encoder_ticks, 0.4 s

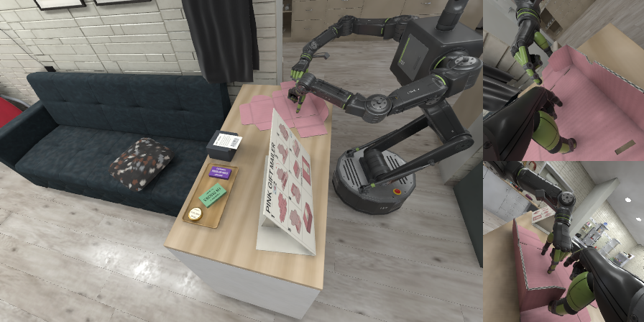R joints 81 50 -88 91 129 -26 -50, 569 -102 62, 25 43 -87, 42 76 50, 51, tips 15 1 124, 15 91 125, 6 44 74, -10 40 66, -22 39 60. L joints 76 17 -68 61 92 -68 -52, 593 13 16, 15 1 -99, -4 100 0, 47, tips 11 -5 124, 12 -90 125, 6 -44 73, -9 -41 65, -21 -40 59. Torso joints 364. Base. Camera 768 1011 761, 12 -65 -75, -99 -2 -13
2968,2613,1043,3079,3512,1752,1478,51,15,1,124,15,91,125,6,44,74,-10,40,66,-22,39,60,2911,2237,1277,2747,3094,1272,1451,47,11,-5,124,12,-90,125,6,-44,73,-9,-41,65,-21,-40,59,364,0,0,2048

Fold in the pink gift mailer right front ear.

2956,2514,1106,2977,3550,1550,1357,47,14,4,124,15,90,124,7,44,75,-10,40,66,-21,39,60,2898,2231,1267,2730,3091,1270,1440,48,15,-3,124,15,-90,125,6,-44,73,-9,-41,65,-21,-40,59,363,0,0,2048
